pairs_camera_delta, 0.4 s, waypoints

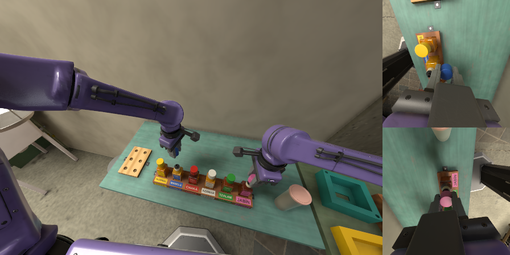R 221 182 451, 0 69 72, -14 71 -69, 28. L -68 101 538, 0 69 72, 50 -63 60, 28. Base. Head 5 46. Camera 1361, 0 -69 -72

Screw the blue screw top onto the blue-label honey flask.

R: position x=+0 y=+0 z=+0 rotation rx=+0.1 ry=+0.0 rz=+0.0 grip=-10 | L: position x=+8 y=+29 z=-44 rotation rx=-0.3 ry=-9.8 rz=-10.0 grip=-10 | base forward=+0 left=+0 turn_left=+0.0 | head pan=+0.1 tilt=+0.0
